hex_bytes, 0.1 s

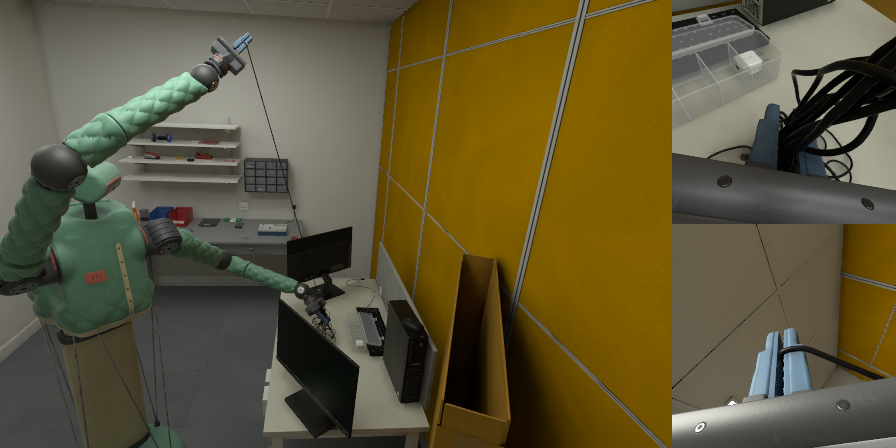R -307 -170 1386, 58 -66 48, 72 69 7, 3. L 4 1115 1661, 68 50 -54, -63 4 -77, 10. Camera 1236, 1 33 94, 100 -4 0

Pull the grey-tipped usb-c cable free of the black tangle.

8027FC804800800800FFF80D8038007F58A7854FF4
